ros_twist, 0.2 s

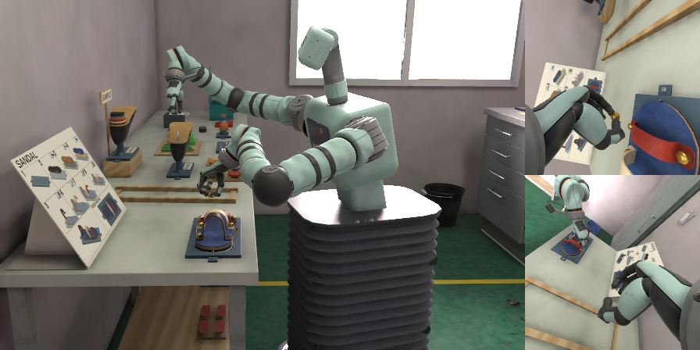R 525 -275 278, -9 4 -99, 46 89 0, 12, tips 15 22 90, 15 57 92, 5 37 62. L 477 34 89, 24 24 -94, -73 69 -1, 3, tips 15 -28 90, 15 -49 91, 6 -37 57. Base. Camera 685 1435 548, -24 -93 -27, -97 25 1

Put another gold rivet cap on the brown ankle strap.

right_twist: {linear: {x: 0.000, y: 0.000, z: 0.000}, angular: {x: 0.00, y: 0.00, z: 0.00}}
right_gripper: {position: 0.012}
right_thumb: {thumb_x: 0.000, thumb_y: 0.000, thumb_z: 0.000}
right_index: {index_x: 0.000, index_y: 0.000, index_z: 0.000}
right_middle: {middle_x: 0.000, middle_y: 0.000, middle_z: 0.000}
left_twist: {linear: {x: -0.051, y: 0.194, z: -0.001}, angular: {x: 0.03, y: 0.00, z: -0.68}}
left_gripper: {position: 0.000}
left_thumb: {thumb_x: 0.000, thumb_y: 0.000, thumb_z: 0.000}
left_index: {index_x: 0.000, index_y: 0.000, index_z: 0.000}
left_middle: {middle_x: 0.000, middle_y: 0.000, middle_z: 0.000}
cmd_vel: {linear: {x: 0.000, y: 0.000}, angular: {z: 0.00}}
